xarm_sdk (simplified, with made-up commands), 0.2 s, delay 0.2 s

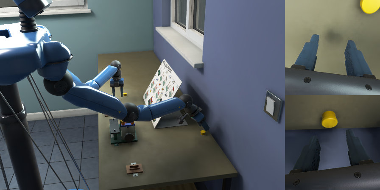R 819 -251 55, 57 -4 -82, 7 100 0, 47. L 577 426 41, 0 -1 -100, 88 -48 0, 48. Base. Camera -76 -1279 868, 41 81 -42, 89 -46 -3
right.set_servo_cartesian([819.2, -250.6, 55.0, 179.9, 34.7, 176.2])
right.set_gripper_position(427)
left.set_servo_cartesian([576.9, 425.5, 41.0, -180.0, 0.4, 61.5])
left.set_gripper_position(432)
base.move(0.0, 0.0, 0.0)

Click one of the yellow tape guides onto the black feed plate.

right.set_servo_cartesian([820.1, -251.0, 48.6, 179.9, 35.0, 176.2])
left.set_servo_cartesian([576.5, 425.4, 41.3, -180.0, 0.4, 61.5])
